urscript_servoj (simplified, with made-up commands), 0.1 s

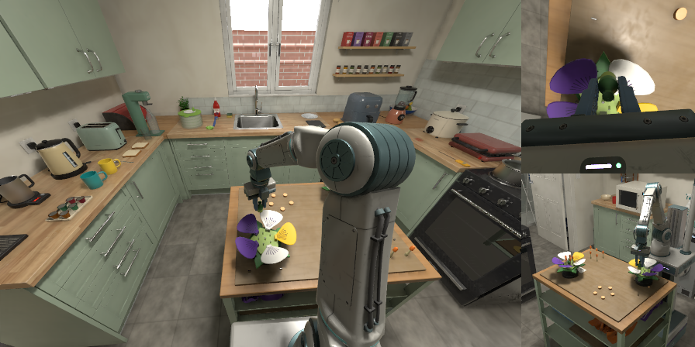R joints 11 19 32 108 -12 56 4, 501 116 191, 1 0 -100, 37 -93 0, 26. Torso joints 580. Base. Camera 11 145 707, 81 -5 -59, -6 -100 0
servoj([0.1994, 0.3324, 0.5539, 1.8868, -0.2125, 0.9719, 0.0670])
rq_move(195)
set_torso([0.580])
set_base([0.000, 0.000, 0.0000])

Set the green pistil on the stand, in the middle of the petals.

servoj([0.2375, 0.2089, 0.5709, 2.0866, -0.1495, 0.8756, 0.0355])
rq_move(203)
set_base([0.000, 0.000, -0.0002])
